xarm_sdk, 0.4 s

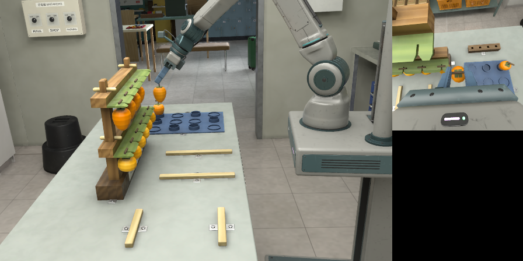R 658 -152 235, 62 9 -78, 13 -99 -1, 30. Base. Camera 280 1264 581, 16 -92 -36, -99 -15 -5
arm.set_servo_cartesian([658.2, -151.6, 235.4, -179.6, -38.6, 7.2])
arm.set_gripper_position(232)
base.move(0.0, 0.0, 0.0)

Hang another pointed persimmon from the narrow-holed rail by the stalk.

arm.set_servo_cartesian([638.2, -63.0, 281.8, -179.9, -39.3, 3.1])
arm.set_gripper_position(227)
